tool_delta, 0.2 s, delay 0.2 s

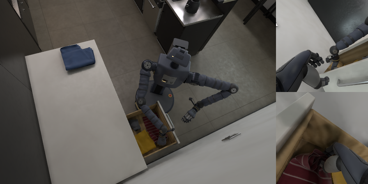R 411 1620 229, -3 99 15, 19 15 -97, 0, tips 21 44 123, 22 59 126, 5 50 126, -12 49 121, -28 51 109. L 589 1441 408, -61 61 -50, 41 78 47, 45, tips 15 -17 124, 21 -77 125, 4 -77 125, -13 -77 122, -27 -79 109. Base. Camera 2252, 10 90 42, 99 -11 0

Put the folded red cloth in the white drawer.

R500500499499500500516t493487502i499502499m499512499r500512500l501512500 L500500500500500500501t500500500i500500500m500501500r500501500l500501500 B500500500
